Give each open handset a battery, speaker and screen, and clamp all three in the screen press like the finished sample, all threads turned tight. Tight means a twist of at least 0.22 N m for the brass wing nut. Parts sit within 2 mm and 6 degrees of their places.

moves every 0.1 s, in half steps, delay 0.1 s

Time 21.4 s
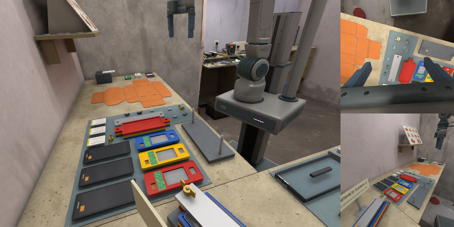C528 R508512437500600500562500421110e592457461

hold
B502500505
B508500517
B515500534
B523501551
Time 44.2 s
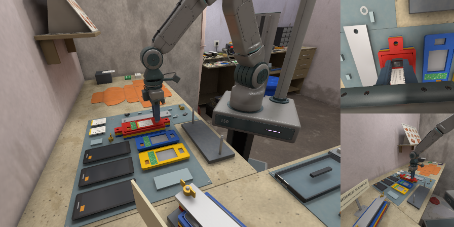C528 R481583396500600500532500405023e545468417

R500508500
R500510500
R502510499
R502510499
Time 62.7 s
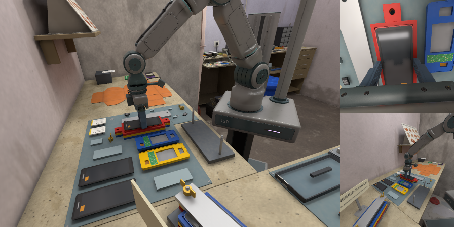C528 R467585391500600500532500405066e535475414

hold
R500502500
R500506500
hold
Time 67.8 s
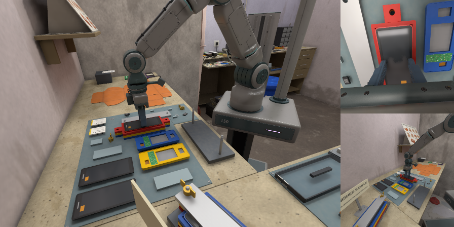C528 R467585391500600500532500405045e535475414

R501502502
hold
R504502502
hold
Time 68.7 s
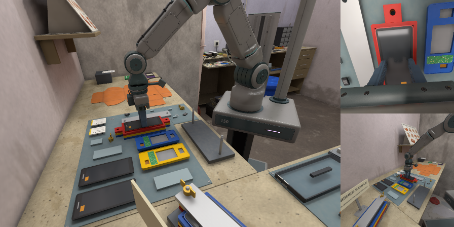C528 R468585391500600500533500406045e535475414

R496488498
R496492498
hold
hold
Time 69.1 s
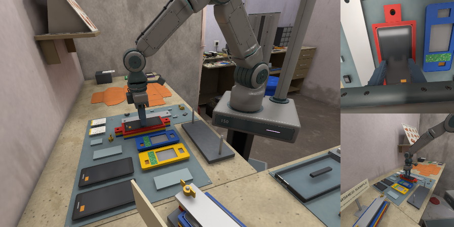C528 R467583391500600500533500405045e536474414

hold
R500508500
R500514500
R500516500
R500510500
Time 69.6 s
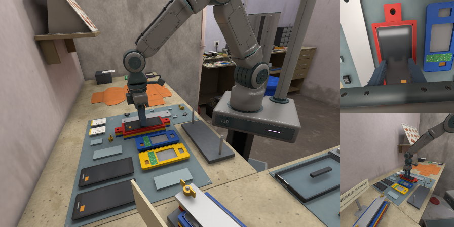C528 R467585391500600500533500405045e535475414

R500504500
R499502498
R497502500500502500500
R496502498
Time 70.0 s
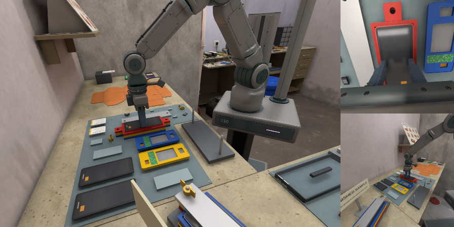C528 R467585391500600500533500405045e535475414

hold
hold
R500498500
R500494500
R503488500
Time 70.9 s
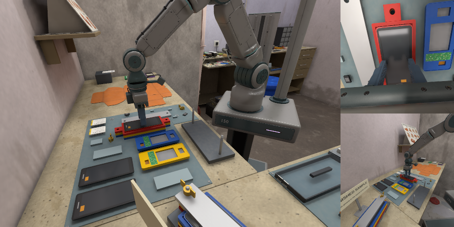C528 R467583391500600500532500405045e536474414

hold
hold
R500500500500500500540
R500500500500500500540
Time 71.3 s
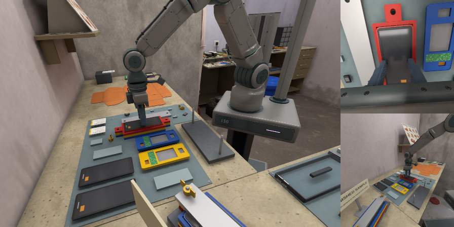C528 R467583391500600500533500406045e536474414

R500500500500500500537
hold
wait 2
R500504500
R502510499500502500500
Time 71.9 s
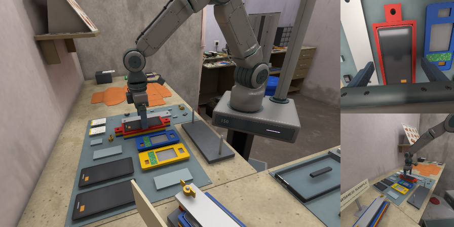C528 R467583391500600500533500406099e536474414

R502518499
R500520500
R500518500
R500514500
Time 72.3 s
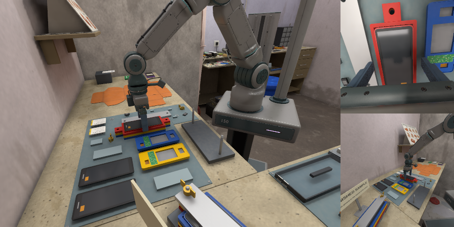C528 R467586391500600500532500405099e535475413

R500508500
hold
hold
R500500500
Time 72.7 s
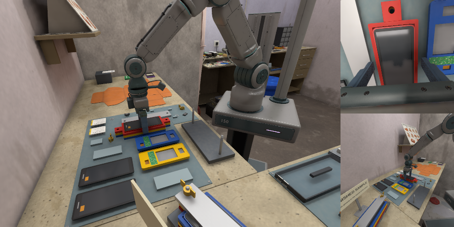C528 R467588391500600500532500405099e534476413

hold
R500500500500500500466
hold
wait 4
R502490499
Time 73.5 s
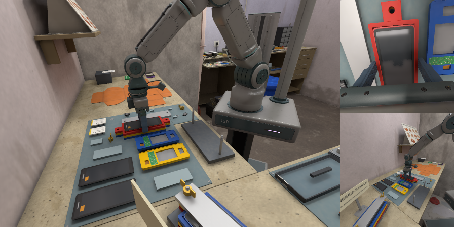C528 R467588391500600500532500405084e534476413

R506476498500504500500
R522454493501518502500
R543438488501534502500
R577430476500558500500
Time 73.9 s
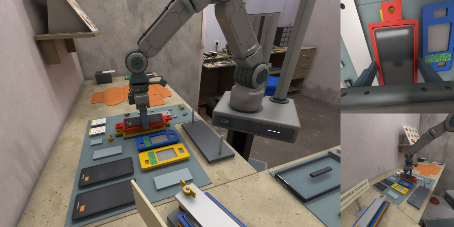C528 R470582391500600500524500403084e537474413

R604436469500578500500
R622448463500590500500
R626460462500594500500
R626472462499598498500
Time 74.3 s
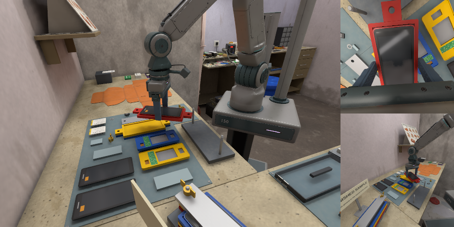C528 R491571384499600500471500404084e555465415

R626480462499598498500
R617488464500590497500
R601494468500578497500
R578504475499562498500
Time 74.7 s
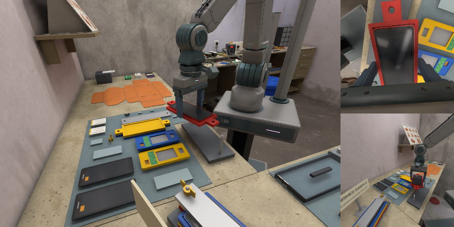C528 R515567376500600500419500441084e571459421

R559510482500546500500
R535512490500528500500
R515512494500514500500
R505506496
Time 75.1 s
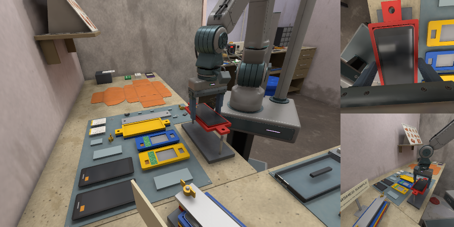C528 R526569373500600500406500467084e576458423

R502502499500502500500
hold
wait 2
R500506500
R498516501
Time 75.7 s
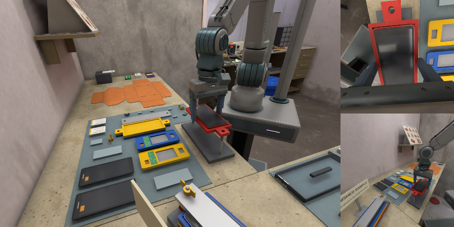C528 R526570373500600500405500468084e575458423

R498528501
R500536500
R500538500
R500538500
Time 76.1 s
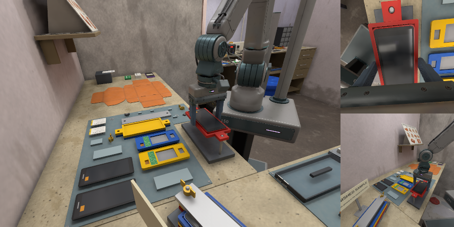C528 R526575373500600500405500468084e574459419

R500538500
R500538500
R500538500
R501536502e477510479
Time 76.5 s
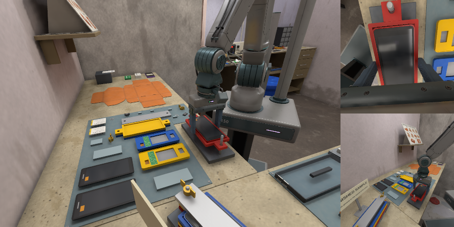C528 R526584373500600500405500468084e570461414

R500524500
R500512500
hold
hold
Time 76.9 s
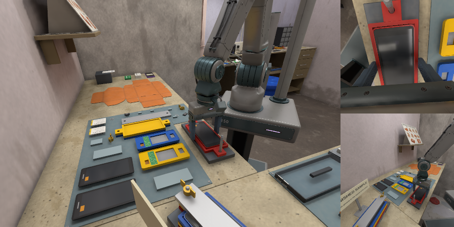C528 R526589373500600500405500468084e567462411

hold
R500500500500500500510
hold
hold
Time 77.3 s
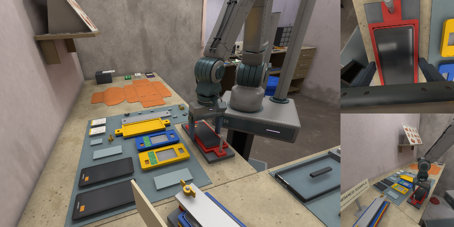C528 R526589373500600500405500468094e567462410

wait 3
R498490501
R496480498500496500500
R482468489500478500500
R465466476500454500500
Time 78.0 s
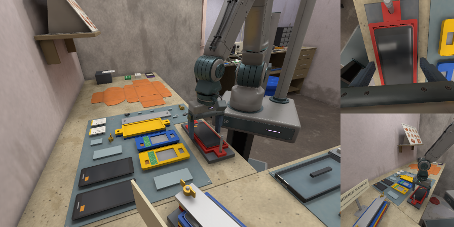C528 R526588373500600500405500468094e568462412

R445472466500432500500
R434480457500416500500
R427488452500408500500
R427492452500406500500
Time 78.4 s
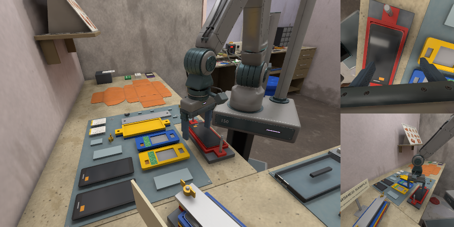C528 R516582367500600500427500431094e564463410

R427498452500408500500
R428502453500408500500
R434508457500416500500
R443512463500426500500
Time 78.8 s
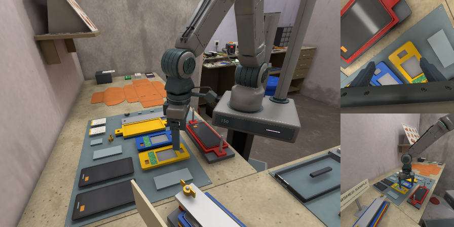C528 R501581357500600500484500401094e553469404

R456514470498442501500
R466516478498458501500
R478516487498474501500
R490514493500486500500
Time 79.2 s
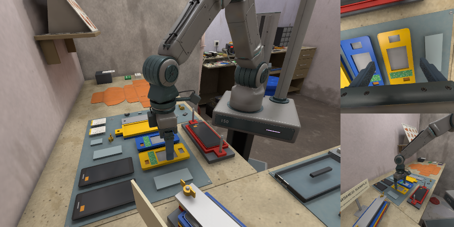C528 R492584351500600500526500403094e544475401

R498508497
hold
hold
hold
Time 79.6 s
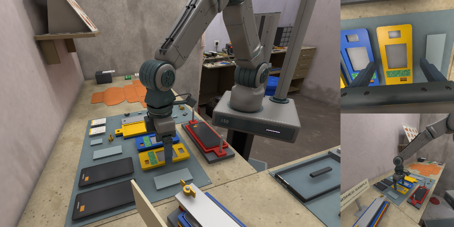C528 R490586350500600500532500405094e542476400

R501500502500500500484
hold
R500500500
hold
R500504500
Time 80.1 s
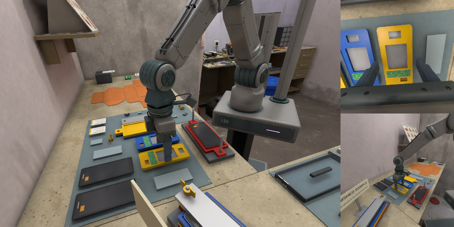C528 R490586350500600500532500405078e542476400

R500510500
R500514500
R500516500
R501514502
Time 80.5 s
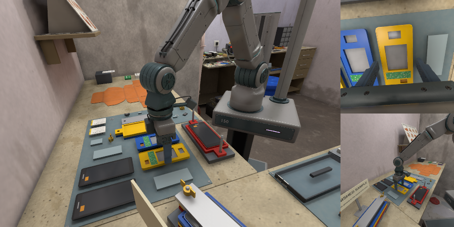C528 R490588350500600500532500405078e541477399

R500512500
R500508500
hold
hold
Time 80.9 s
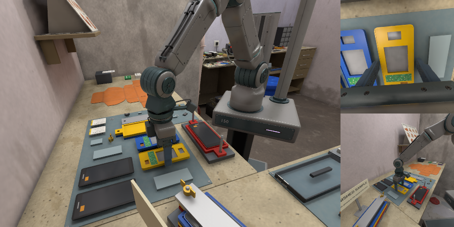C528 R490590350500600500532500405078e540478399

R500500500
hold
R500500500500500500486
hold
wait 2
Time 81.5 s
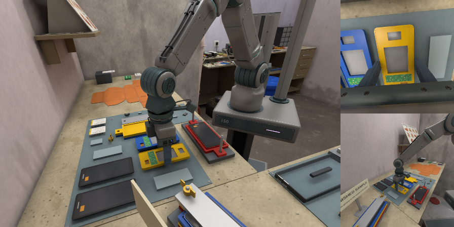C528 R490590350500600500532500405070e540478399

R500500500500500500493
R500500500500500500504
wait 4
R498490501
R498480507
R485466526
R472462550
R456464579
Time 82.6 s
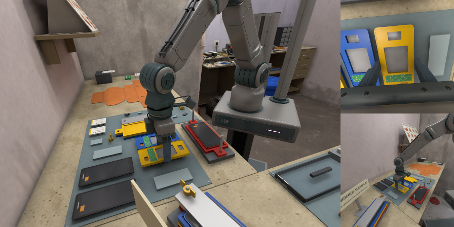C528 R489587351500600500532500405070e541476401

R448474598
R439484609
R439492609
R445500600
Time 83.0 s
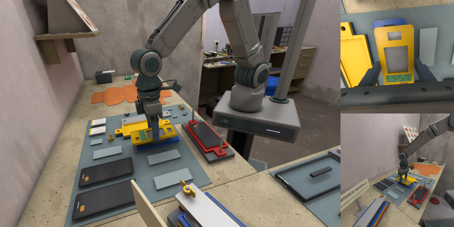C528 R479581370500600500532500405070e540473410

R452508587e474504539
R463516567
R473518547
R486518525
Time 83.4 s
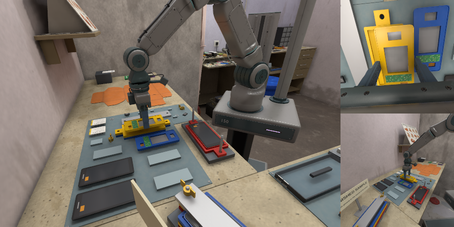C528 R469582388500600500532500405070e535473418

R494514512
R498508504
hold
hold
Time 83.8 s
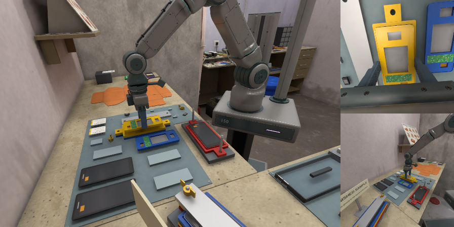C528 R467585391500600500532500405070e533475419

hold
R500504500
R500510500
R500512500
R500512500
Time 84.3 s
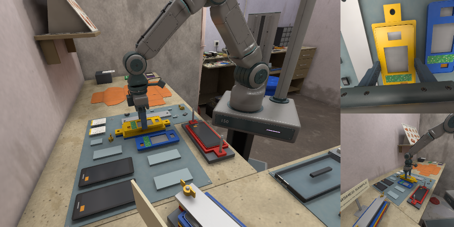C528 R467586391500600500532500405070e533475419

R500510500
R500508500
R500504500
hold
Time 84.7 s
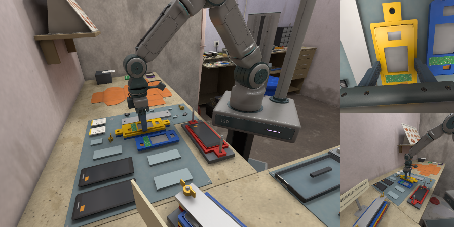C528 R467588391500600500532500405070e532476418

hold
R500500500500500500510
R500500500500500500508
hold
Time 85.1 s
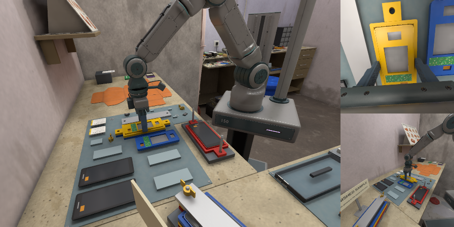C528 R467589391500600500532500405080e532476418

hold
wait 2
R498490501500498500500
R493480500500494500500
R474472499498476501500
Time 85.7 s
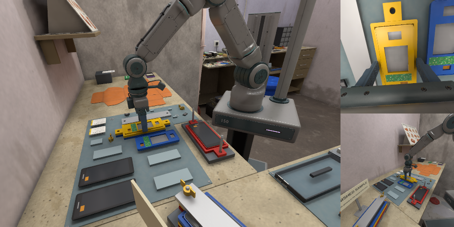C528 R467587391500600500533500406078e532476418

R452474496500452500500
R429478495500430500500
R414484494500416500500
R408490493500410500500
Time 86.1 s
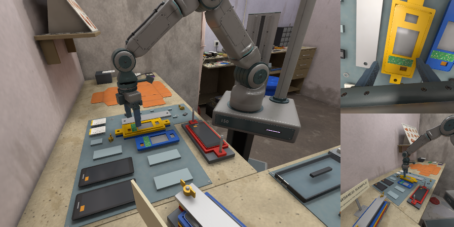C528 R456582390500600500564500423078e528478420

R407494491500408500500
R407500491500408500500
R408504493498410501500
R416510494498418501500
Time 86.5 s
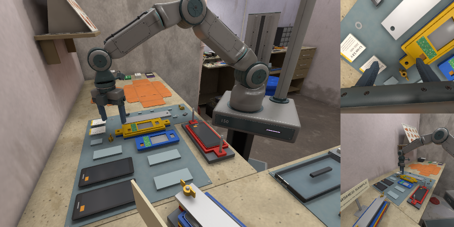C528 R438581389501600500597499477078e515490423

R426512494500428503500
R442516495501444502500
R458518496500458500500
R475518496498474501500
